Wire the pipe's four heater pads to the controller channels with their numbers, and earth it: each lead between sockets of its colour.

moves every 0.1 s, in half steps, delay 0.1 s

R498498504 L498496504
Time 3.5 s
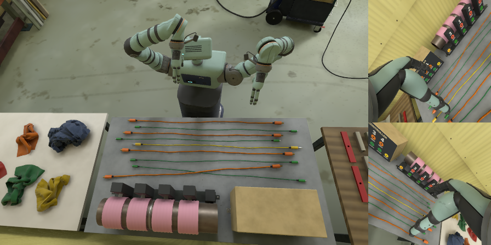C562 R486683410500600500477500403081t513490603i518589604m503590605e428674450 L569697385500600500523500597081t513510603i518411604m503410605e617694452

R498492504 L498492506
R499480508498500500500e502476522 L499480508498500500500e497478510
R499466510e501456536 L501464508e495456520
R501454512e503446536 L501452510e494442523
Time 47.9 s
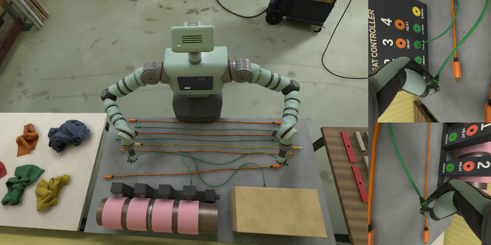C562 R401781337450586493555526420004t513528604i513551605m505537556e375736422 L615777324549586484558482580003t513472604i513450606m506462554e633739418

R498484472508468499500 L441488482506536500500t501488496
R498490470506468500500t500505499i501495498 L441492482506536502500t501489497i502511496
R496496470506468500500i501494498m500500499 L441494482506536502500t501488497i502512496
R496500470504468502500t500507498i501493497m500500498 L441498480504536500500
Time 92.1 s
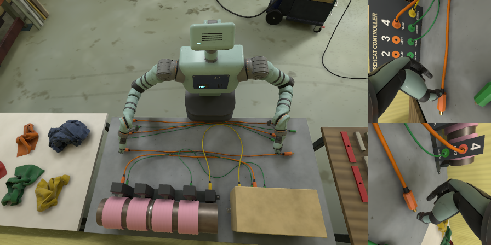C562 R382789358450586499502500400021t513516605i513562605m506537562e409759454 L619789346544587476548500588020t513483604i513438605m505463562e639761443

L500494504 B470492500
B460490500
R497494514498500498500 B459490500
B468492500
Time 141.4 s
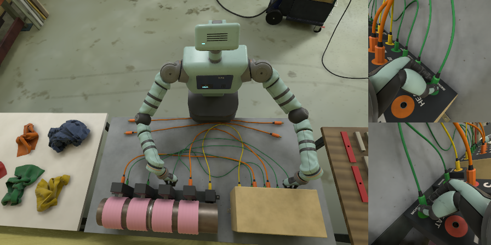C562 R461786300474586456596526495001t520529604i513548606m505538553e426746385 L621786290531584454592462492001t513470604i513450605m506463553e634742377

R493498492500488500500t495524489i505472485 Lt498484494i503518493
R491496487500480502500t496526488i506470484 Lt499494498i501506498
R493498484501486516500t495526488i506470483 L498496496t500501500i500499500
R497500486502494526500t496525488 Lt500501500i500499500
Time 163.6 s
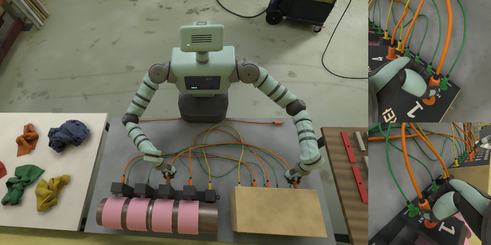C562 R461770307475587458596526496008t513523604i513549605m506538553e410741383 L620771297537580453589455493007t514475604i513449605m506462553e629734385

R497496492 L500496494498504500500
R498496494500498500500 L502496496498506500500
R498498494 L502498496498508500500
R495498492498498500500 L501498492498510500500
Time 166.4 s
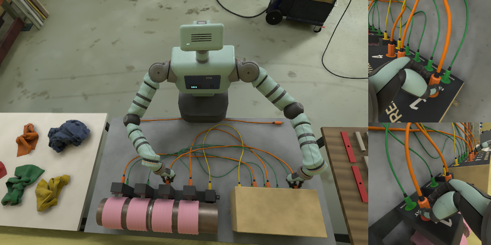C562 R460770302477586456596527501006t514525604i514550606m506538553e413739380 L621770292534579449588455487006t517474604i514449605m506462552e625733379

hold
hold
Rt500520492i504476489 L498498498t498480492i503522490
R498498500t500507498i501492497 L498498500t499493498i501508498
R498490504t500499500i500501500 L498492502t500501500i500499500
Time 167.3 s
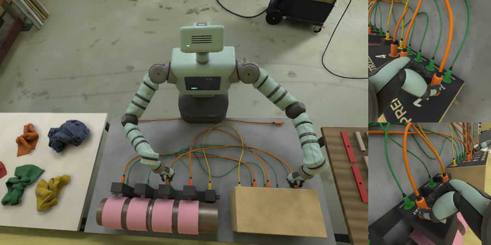C562 R459766304476586455596526499010t514524604i513554606m506538553e410738381 L621767293534579449589455489010t517475604i514444606m506462552e627732381

R471464544490522497500t499490500i500512499m500499504e462502537 L503464536486478505500t498511501i500490499m500501505
R465470547486528497500m500500505 L505468538484474507500t497509501i499491500m500502506
R459476547486530497500t499495500i499507500m499500505 L503472542485470509500t497506501i499494500m500501506
R455480549486532495500m499500505 L503474546483470511500m499500505
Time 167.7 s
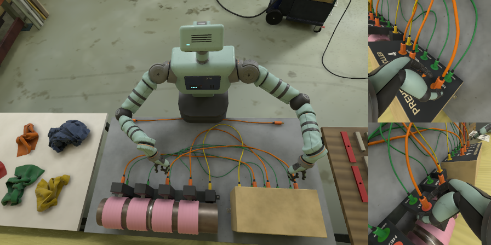C562 R452759314469582452595524480023t513515604i513564605m506537557e401737390 L622760301539576448591459509022t515485604i513436606m506464557e635731391

R453482551486532495500 L505476550483470511500t498501500
R451486551486532495500m500499503 L506482552485470511500
R449490552488532495500 L506486554485470511500m500500501
R447494552488532495500e471500568 L506490554487470511500m500500501e517504565
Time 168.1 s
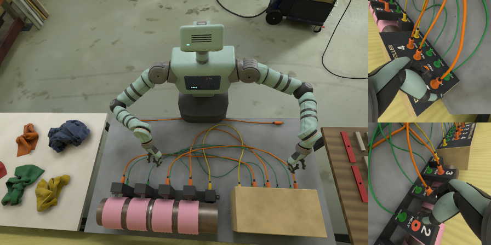C562 R441755325461579452588516455024t513514604i512565605m505537561e391736404 L623756311545573448589470535024t513486605i513435606m505464561e642729407

R445496552489534493500e473502572 L506496554487470511500e510512563
R445500552489534493500 L506502556489470513500e506518564
R445504552491534493500 L506506556489468513500
R443508552491534493500 L508510554491468513500
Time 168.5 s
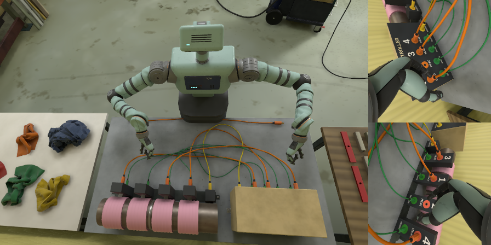C562 R429755337454577456574507433024t513514604i512565605m505536562e384736420 L625756324550572452580482558024t513486605i513435606m505464562e645731422

R443512550493534492500 L508516554493468513500
R443516550495536492500 L508524552493466513500
R443520550498536494500e505516568 L507530548495466512500
R443526548498536494500 L507534542497468512500
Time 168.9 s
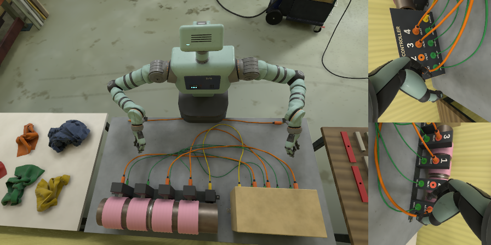C562 R417759348448578466554499416024t513514604i512565605m505536562e382736437 L627761335554575461564494577024t513486605i513435606m505464562e643739434

R445532546499536492500 L505538538499468510500e470552532
R449538542501536492500 L504544534499466510500
R452544537502536494500 L504548528501466510500
R456552533504536496500 L504550522501468510500
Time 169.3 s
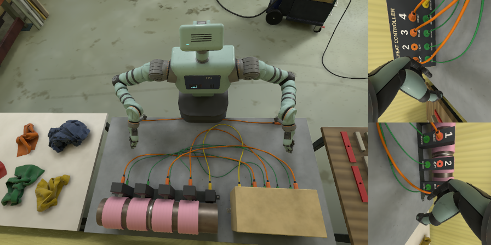C562 R405767358446582480529496404024t513514604i512565605m505536562e385741451 L628770344556579474542500591024t513486605i513435606m505464562e636750442

R462558529504536496500 L503550516501468510500
R473560522504534496500 L503550510503468508500
R483560515506530496500 L502548506503470508500
R488554507504526496500 L500542502502474506500
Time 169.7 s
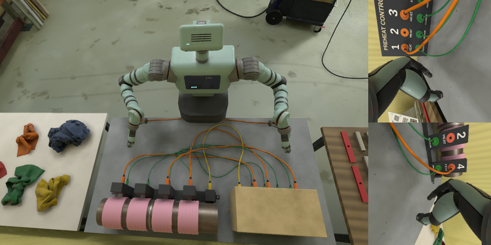C562 R397780364446584497503498400024t513514604i512565605m505536562e391750456 L629782347554583489519501598024t513486605i513435606m505464562e628760444

R494544502504522498500 L498532500502480504500
R498524502502512500500 L500516502502488502500
R500506502500504500500
L500498502
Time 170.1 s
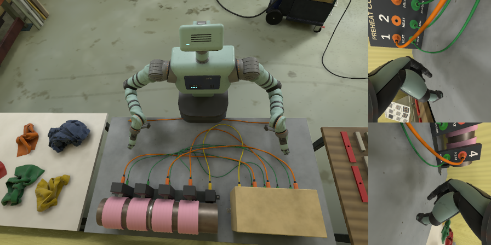C562 R396789365447585505490500401024t513514604i512565605m505536562e396757455 L628789347553585497506500600024t513486605i513435606m505464562e623766442

hold
hold
B492499500
B479498500
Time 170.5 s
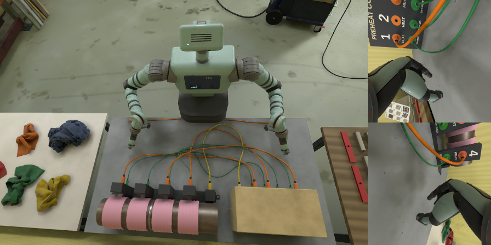C562 R396789365448585506489500401024t513514604i512565605m505536562e396757455 L628789348553585497506500600024t513486605i513435606m505464562e622766442

R501494508 B465496500
B454494500
B446493500
B443494500
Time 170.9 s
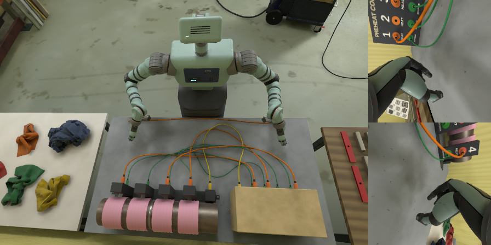C562 R395788382448585506489500401024t513514604i512565605m505536562e396757470 L628789365553585497506500600024t513486605i513435606m505464562e622766457

B444494499
B450494499
B460495500
B472497500
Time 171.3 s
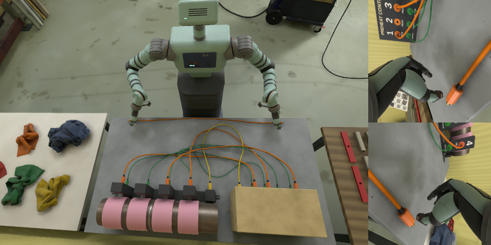C562 R394788407448585505489499401024t513514604i512565605m505536562e394757494 L626788389553585496507500600024t513486605i513435606m505464562e621766480

B486498500
hold
hold
hold
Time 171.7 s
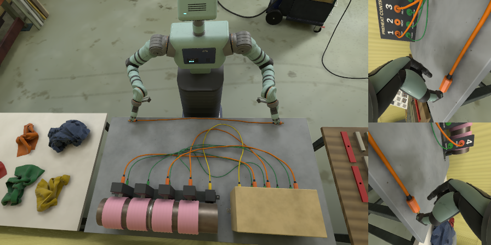C562 R394788412448585505489500401024t513514604i512565605m505536562e394758501 L626788394553585497507500600024t513486605i513435606m505464562e620766487

hold
hold
hold
hold
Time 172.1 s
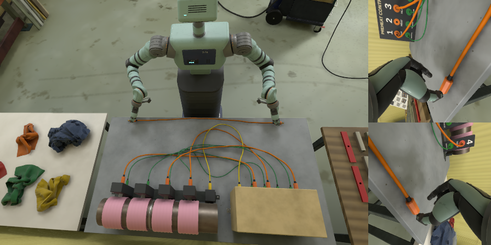C562 R394788412448585505489500401024t513514604i512565605m505536562e394757501 L626788394553585497507500600024t513486605i513435606m505464562e620766488

hold
R502514500500494500500i500499500 L502514500t500499500i500502500
R502528502500490500500t500504500i500495500 L504528504500502500500t500495500i500506500
R502528504500490500500 L504528504
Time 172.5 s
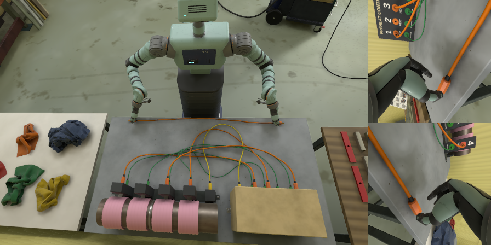C562 R394791411447585504492500400024t513514604i512565605m505536562e394757502 L626791394553585497507500600023t513486605i513436606m505464562e620766488

R500522504500492500500t500504500i500495500 L502524504500502500500t500495500i500506500
R500518502t500504500i500495500 L500520502t500495500i500506500
R500514500i500495500 L500514500t500496500i500506500
R500508498t500503500i500495500 L500506500t500495500i500506500
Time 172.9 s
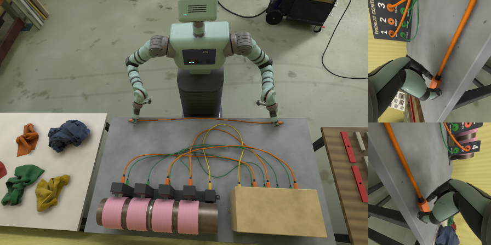C562 R394796412447585502497500400016t513519604i513559605m505536562e394756504 L627797394553585496508500600014t513480605i513443606m505464562e619767490

Rt499503500i500495500 Lt500495500i500506500
Rt499503500i500495500 L500498502i500507500
Rt500503500i501495500 Lt500499499i500503499
Rt500503500i500494500 Lt500494498i501508497m500500499
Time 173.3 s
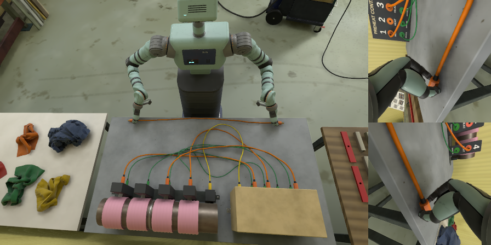C562 R394797411447585502497500400010t512522604i513553606m505536562e394757504 L627797394553585496508500600008t513477605i513448606m505464562e619767490

Rt500504500i500494500 Lt501488496i502512495m500500497
Rt501504499i501495498 Lt501483495i502515494
R500488500t501510498i502490496m500500498 L498488500
R502472500t502515496i503486494m500500497 L498474498500502500500m500500497
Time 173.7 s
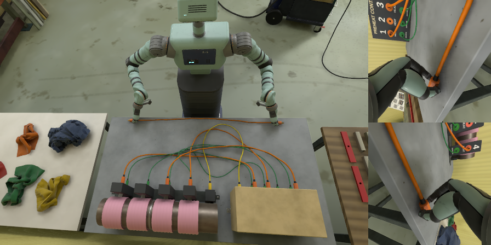C562 R394797411447585502497500400009t512522604i513550606m505536562e394757504 L627797394553585496508500600007t513476604i513450605m505463560e619767490

R504462496502492502500 L496464496502508500500
R505460492506484502500t502516496i502486495m500500497 L494462494506516498500
R511460487510476501500m500500497 L491460491510524495500m500500497
R515456479512470501500 L487456483512530495500
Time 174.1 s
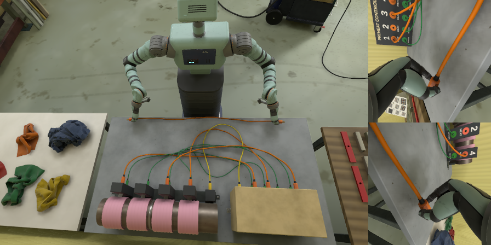C562 R395789410446584500505503400007t513523604i514550605m505536558e391754502 L625790393554584494517496599007t512476604i513450605m505463557e622764488

R518456473512468501500 L482456477514532497500
R522460468512466501500i502485494m500500497 L480460473514534497500t502485495m500500498
R524464464512466499500 L478462469512534497500
R525466460512466499500 L476464466512534497500
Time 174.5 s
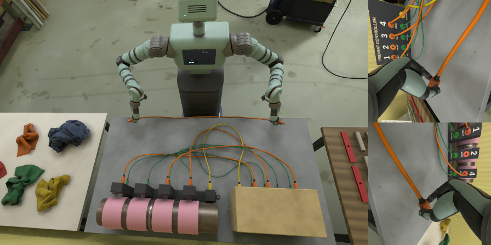C562 R399781403446584494530513405007t513524605i513550605m505537556e384744494 L621781387554583489540486590007t513476604i513450605m505463555e631756481

R525468458510466499500 L473468464512536497500m500499498
R525472458508466499500t501515495m500501498 L473472464510536499500
R527474456508464499500 L473474462510536499500
R527476456508464499500 L471476462510536497500
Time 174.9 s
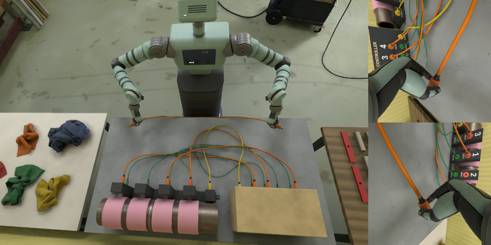C562 R405775393448585487553520418007t513524604i513550605m505537553e380737482 L615775378552583481563477575007t513475604i513449605m505462553e636748469

R527478456508464499500 L471478460508536497500e496486446
R527482454506464500500 L473480458506536500500e490492447
R527484452506464500500 L473482458506536500500e488492445
R527486452506464500500 L473484458506536498500e484494445
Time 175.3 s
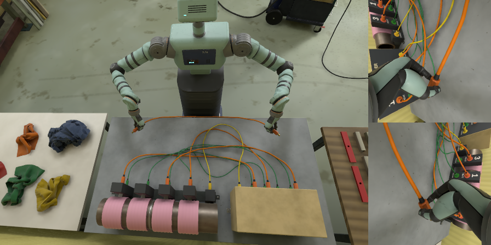C562 R411771382453585478573525437007t513524604i513550605m505538553e381735470 L609771368547584473580472553007t514475604i513449605m505462552e636744457

R527488450504464500500 L473488456504536498500
R525488450502462500500 L473490454504536498500
R523490450502462500500 L475492454504538498500
R522494448500464502500 L475492454502538498500
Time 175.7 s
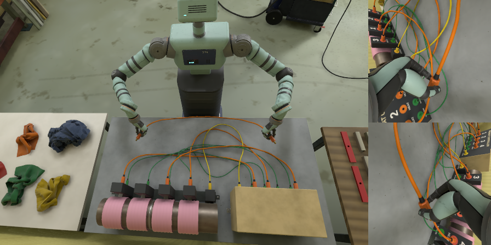C562 R417769370460586469588527461007t514524604i513550605m505538553e385736458 L603770357540584464591468528007t514475604i513449605m505462552e631742445

R519498451500466502500 L479496455502536498500t499486496i503515495
R515498453500468502500t499514495 L483498457502532496500
R511500457500472502500 L485500461500526496500
R507504459500480502500 L489502463500520498500
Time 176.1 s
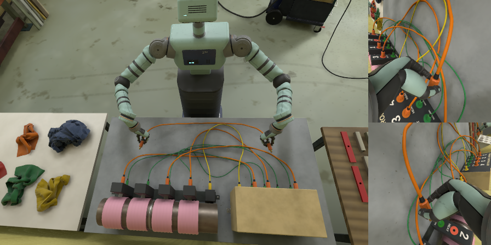C562 R421769358468586461595528485007t514524604i513550605m505538553e391737446 L598770347532584456594466503007t514475604i514449606m505462552e625741433

R504504472500488502500 L494504472500512498500
R501498488
R500496500498498500500 L500496502
hold
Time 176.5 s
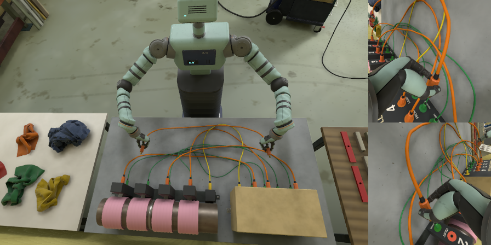C562 R422770352471586458595529492007t514524604i513550605m505538553e396737439 L597771341529584454594465495007t514475604i514448606m505462552e620741427

hold
hold
hold
L500498502
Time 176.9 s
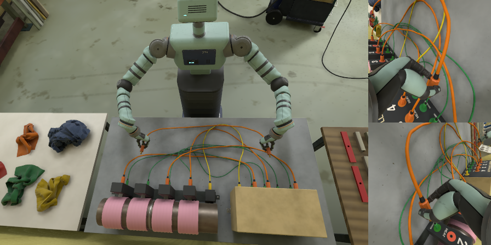C562 R422770353471586458595529492007t514524604i513550605m505538553e396737440 L597771342529584454594465496007t514475604i514448606m505462552e620741427

R498496504
hold
Rt498514496i503484494
hold
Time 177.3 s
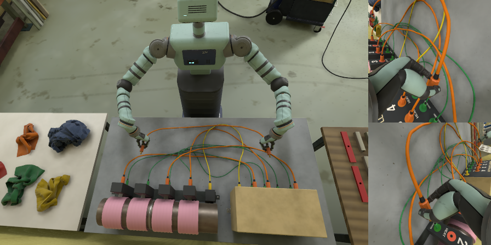C562 R422770353471586458595529492007t514524604i513550605m505538553e395737440 L597771342529584454594465496007t514475604i514448606m505462552e620741427

hold
L500496502500502500500 B504501500
B515504500
L500500500 B528508500
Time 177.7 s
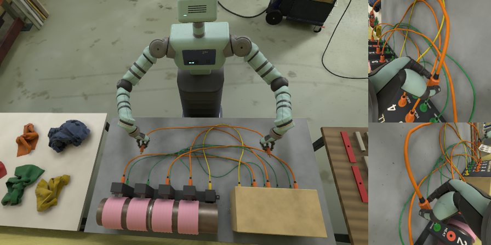C562 R422770352471586458595529492007t513524604i514550605m505538553e396737439 L597770341529583453593465495007t514475604i514448606m505462552e620741427

B540511500
B548512500
B552513500
B552514500
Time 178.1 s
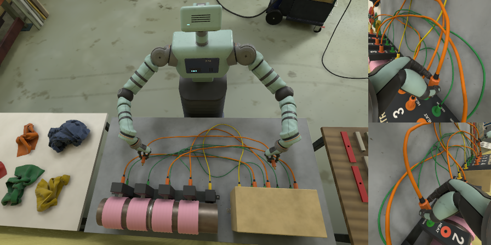C562 R426771333471586458595529492007t512524604i514550605m505538553e399737422 L601771322529584453594465495007t514475604i514448606m505462552e623741410

B546513500
B536510500
B525506500
B511502500
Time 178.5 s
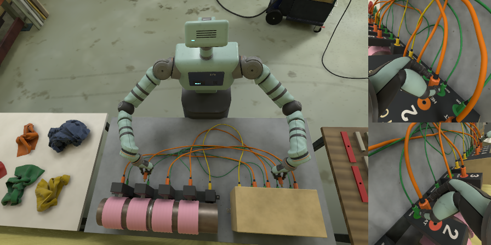C562 R430771313471586458595529492007t512524604i514550605m505538553e402737403 L605772302529584454594465495007t514475604i514448606m505462552e628741390

hold
hold
hold
hold
